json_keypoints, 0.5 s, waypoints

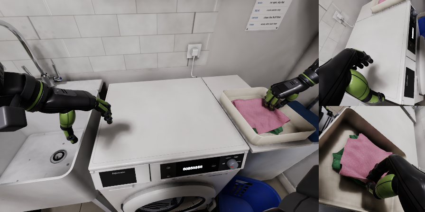R 369 -649 905, 4 -11 -99, 34 94 -9, 0, tips 16 41 122, 21 56 125, 4 57 124, -12 52 122, -27 54 109. L 379 71 1027, 0 0 -100, -45 89 0, 79, tips 15 0 124, 21 -94 126, 4 -94 126, -13 -95 122, -27 -92 108. Base. Head -18 42. Camera 101 -28 1318, 71 -23 -67, -31 -95 0
{"right": {"points": [364.3, -635.9, 1024.1, 365.9, -658.8, 905.9, 372.7, -639.9, 904.1], "thumb": [16.1, 41.1, 122.4], "index": [21.0, 55.8, 125.0], "middle": [4.1, 56.6, 124.4], "ring": [-12.5, 52.3, 121.9], "little": [-27.2, 54.2, 109.4]}, "left": {"points": [378.7, 70.9, 1146.9, 356.7, 115.2, 1026.7, 401.7, 26.5, 1027.0], "thumb": [14.7, 0.2, 124.5], "index": [21.1, -94.0, 125.6], "middle": [3.7, -94.3, 125.5], "ring": [-12.7, -94.7, 121.7], "little": [-27.3, -92.1, 108.1]}, "base": [0.0, 0.0, 0.000], "head": [-0.315, 0.732]}

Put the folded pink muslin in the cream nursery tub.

{"right": {"points": [363.9, -634.7, 1024.6, 362.1, -671.9, 908.9, 375.2, -636.0, 903.6], "thumb": [15.0, 29.6, 123.9], "index": [21.1, 64.1, 125.1], "middle": [4.1, 63.5, 125.1], "ring": [-12.5, 64.0, 121.8], "little": [-27.3, 64.6, 109.4]}, "left": {"points": [378.5, 71.0, 1146.9, 356.6, 115.2, 1026.8, 401.6, 26.5, 1027.1], "thumb": [14.8, 0.2, 124.5], "index": [21.0, -94.3, 125.6], "middle": [3.7, -94.5, 125.5], "ring": [-12.0, -95.1, 121.6], "little": [-28.1, -95.5, 106.3]}, "base": [0.1, 0.0, 0.000]}
